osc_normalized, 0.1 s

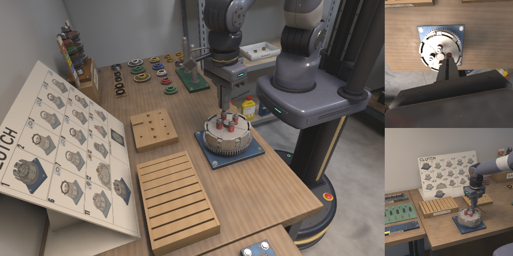R 418 161 1006, 0 0 -100, 26 -97 0, 4. Base. Camera 635 631 1344, -20 -75 -63, -95 31 -8

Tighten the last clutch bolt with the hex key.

[-0.001, -0.008, -0.002, 0.013, -0.002, -0.358, 0.99, 0.000, 0.000, 0.000]
